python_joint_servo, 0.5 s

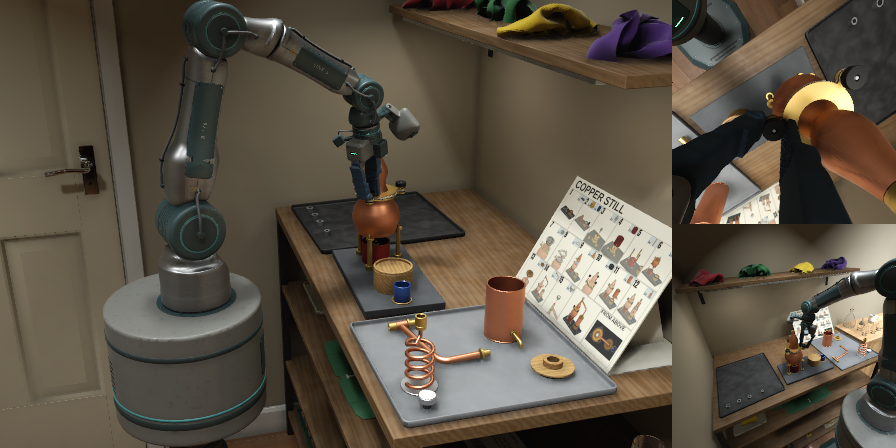R joints -13 6 116 7 49 59, 475 129 227, 13 12 -98, 75 63 18, 24. Torso joints 152. Base. Camera -52 -1567 825, 23 90 -36, 97 -26 -2
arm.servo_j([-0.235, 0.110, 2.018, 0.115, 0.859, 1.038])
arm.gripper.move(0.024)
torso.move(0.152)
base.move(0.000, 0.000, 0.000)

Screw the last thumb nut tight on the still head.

arm.servo_j([-0.303, 0.112, 2.015, -0.117, 0.865, 2.239])
arm.gripper.move(0.015)
